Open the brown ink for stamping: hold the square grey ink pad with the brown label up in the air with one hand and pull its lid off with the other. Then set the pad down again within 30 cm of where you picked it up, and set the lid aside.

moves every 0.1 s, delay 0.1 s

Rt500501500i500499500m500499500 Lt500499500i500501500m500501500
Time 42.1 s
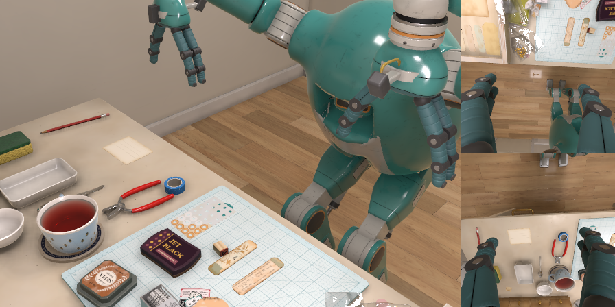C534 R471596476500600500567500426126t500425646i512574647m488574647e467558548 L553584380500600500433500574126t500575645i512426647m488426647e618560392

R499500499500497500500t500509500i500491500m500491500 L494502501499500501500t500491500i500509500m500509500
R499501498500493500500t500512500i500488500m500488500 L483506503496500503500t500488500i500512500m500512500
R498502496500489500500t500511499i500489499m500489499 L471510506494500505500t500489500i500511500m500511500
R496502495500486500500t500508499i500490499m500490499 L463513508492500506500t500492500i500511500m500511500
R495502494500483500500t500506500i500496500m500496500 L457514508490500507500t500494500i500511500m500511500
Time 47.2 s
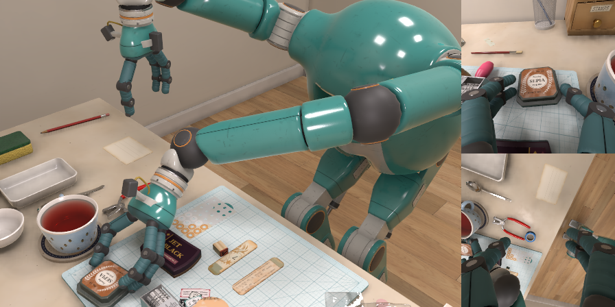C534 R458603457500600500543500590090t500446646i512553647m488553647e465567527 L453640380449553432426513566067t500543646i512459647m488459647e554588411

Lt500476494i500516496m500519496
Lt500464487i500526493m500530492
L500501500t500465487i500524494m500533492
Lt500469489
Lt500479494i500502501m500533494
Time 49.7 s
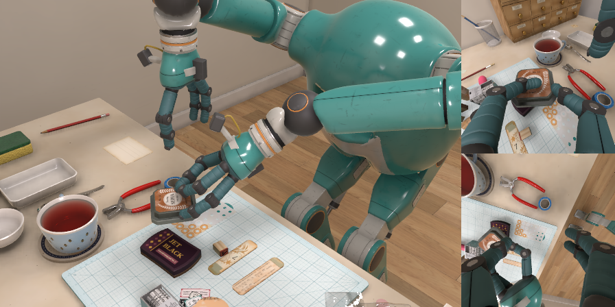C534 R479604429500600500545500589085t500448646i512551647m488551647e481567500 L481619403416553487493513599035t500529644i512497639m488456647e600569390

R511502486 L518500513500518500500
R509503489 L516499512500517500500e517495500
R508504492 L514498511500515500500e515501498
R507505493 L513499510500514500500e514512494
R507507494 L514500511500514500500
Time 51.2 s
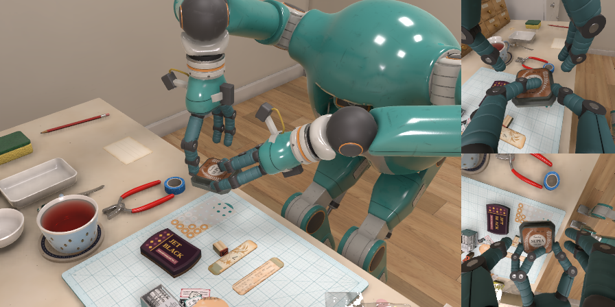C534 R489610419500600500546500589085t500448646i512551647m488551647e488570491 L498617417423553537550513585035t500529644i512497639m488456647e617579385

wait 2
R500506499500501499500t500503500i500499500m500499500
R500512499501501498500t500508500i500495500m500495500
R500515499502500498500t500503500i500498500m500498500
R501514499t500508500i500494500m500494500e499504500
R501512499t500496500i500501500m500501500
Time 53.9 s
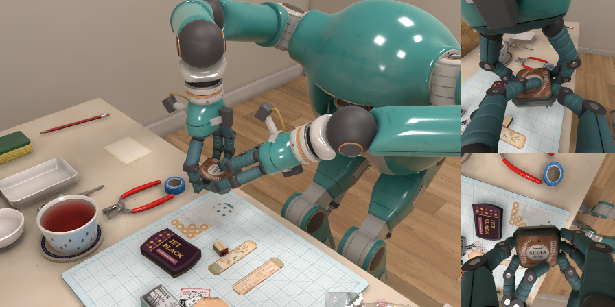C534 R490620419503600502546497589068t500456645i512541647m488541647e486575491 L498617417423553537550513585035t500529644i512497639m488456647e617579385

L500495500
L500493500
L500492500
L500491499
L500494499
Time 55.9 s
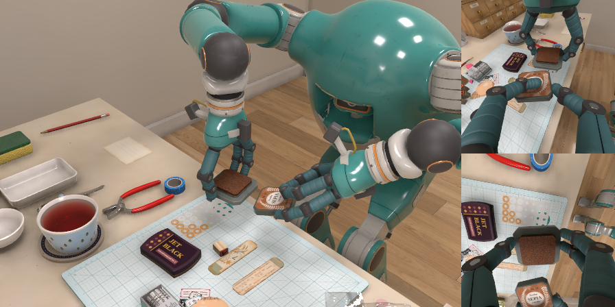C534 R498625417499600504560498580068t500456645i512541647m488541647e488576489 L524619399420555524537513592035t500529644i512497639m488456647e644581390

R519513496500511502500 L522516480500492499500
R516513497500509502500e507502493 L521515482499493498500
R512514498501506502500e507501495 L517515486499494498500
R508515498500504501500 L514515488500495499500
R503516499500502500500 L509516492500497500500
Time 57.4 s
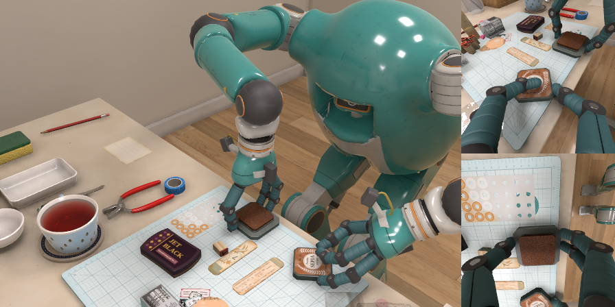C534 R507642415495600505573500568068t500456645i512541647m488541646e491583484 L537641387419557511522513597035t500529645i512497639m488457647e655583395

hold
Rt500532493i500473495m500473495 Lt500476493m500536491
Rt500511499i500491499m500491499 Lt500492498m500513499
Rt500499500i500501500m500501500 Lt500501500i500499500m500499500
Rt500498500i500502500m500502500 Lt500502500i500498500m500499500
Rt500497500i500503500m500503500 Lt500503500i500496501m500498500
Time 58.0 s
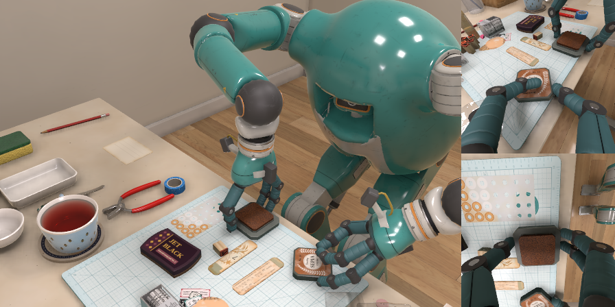C534 R507642415495600505573500568071t500454645i512543647m488542646e491583484 L538641387419557511522513597038t500531645i512497639m488454647e655583395

Rt500497500i500504500m500504500 Lt500504500i500495501m500497500
Rt500495500i500506500m500506500 Lt500513500i500474506m500488500
Rt500497500 Lt500514501i500466507
Rt500499500i500503500m500503500 Li500469505m500494499
Li500481502m500501499
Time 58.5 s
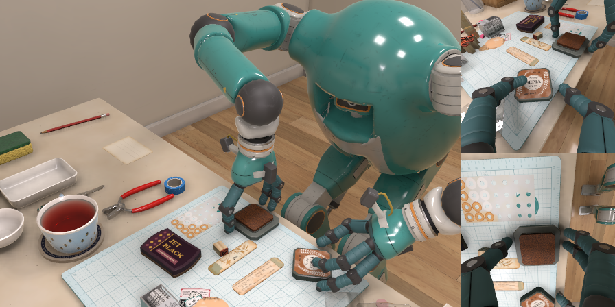C534 R507642415495600505573500568082t500449645i512549647m488549647e491583484 L537641387419557511522513597071t500544646i512469646m488444647e655583395

R500499500t500497500i500503500m500503500 L500499500t500504500i500487501m500501500
R500493500t500494500i500507500m500507500 L500494500t500510499i500485500m500493500
R501486499500501500500i500506500 L500488500t500510500i500488500m500495500
R501477500 L500481500t500507500m500499500
R502471502e505483501 L501474500m500504500
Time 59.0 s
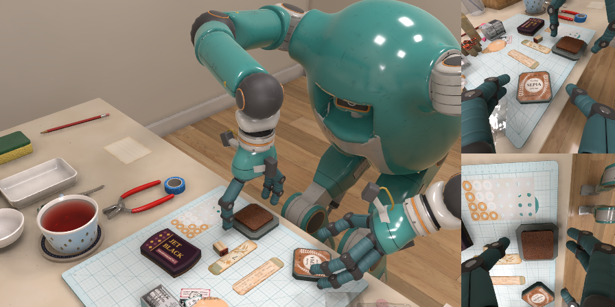C534 R508638415495600505574500567093t500444645i512555647m488555647e491582484 L537638387419557511522513597095t500555646i512446647m488440647e655583395

R502467509e499480508 L504468500m500504500
R504466517e493480513 L506465499
R504469521e491480515 L506467499
R503473521e491483515 L505471499
R502479518e492487513 L505476499
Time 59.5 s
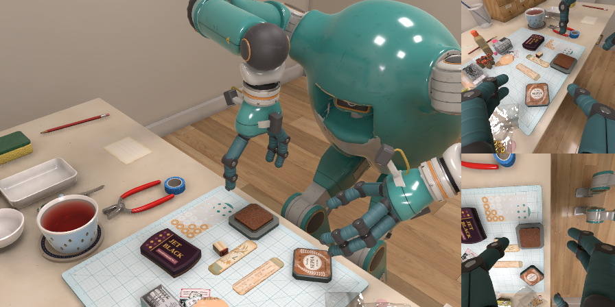C534 R509621423495600505574500567095t500444645i512555647m488556647e490571489 L540620387419557511522513597095t500557646i512445647m488444647e660582398

R502484514 L504482499
R502491508 L502490499
hold
L500500500
hold
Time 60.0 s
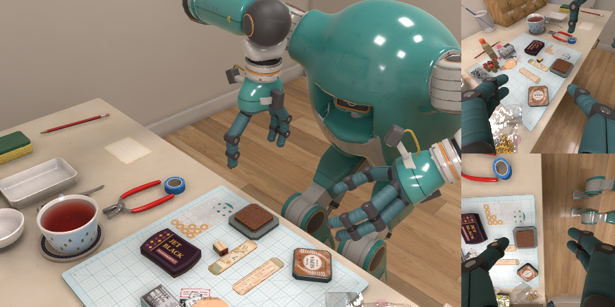C534 R510615428495600505574500567095t500444645i512555647m488556647e487567494 L541614386419557511522513597095t500557646i512445647m488444647e661581400

hold
hold
hold
hold
hold
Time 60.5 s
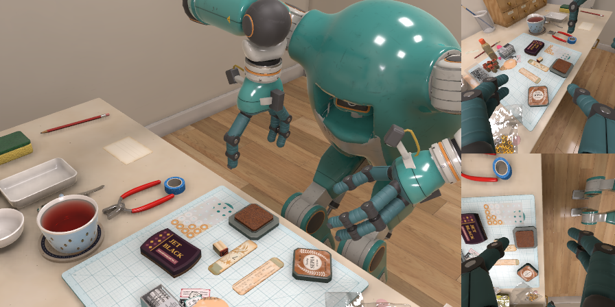C534 R510615428495600505574500567095t500444645i512555647m488556647e487567494 L541614386419557511522513597095t500557646i512445647m488444647e661581400

hold
hold
hold
hold
hold
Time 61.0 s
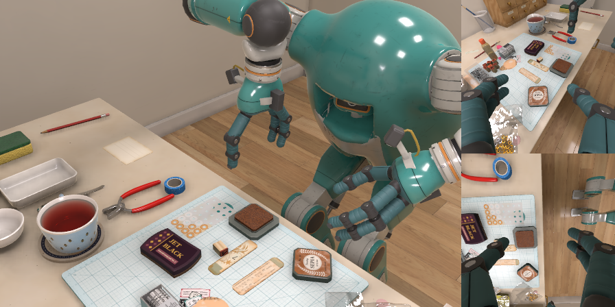C534 R510615428495600505574500567095t500444645i512555647m488556647e487567493 L542614386419557511522513597095t500557646i512445647m488444647e661581400

done
